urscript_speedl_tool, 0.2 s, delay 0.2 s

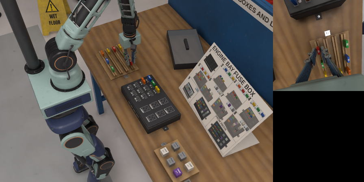R -38 1105 1104, 0 100 0, -89 0 -46, 21. Base. Camera 1156, 0 78 63, 100 1 0

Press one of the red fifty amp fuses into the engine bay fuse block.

speedl(in_tool([0.000, 0.000, 0.000, 0.00, 0.00, 0.00]), a=5)
rq_move(255)
set_base([0.000, 0.000, 0.00])
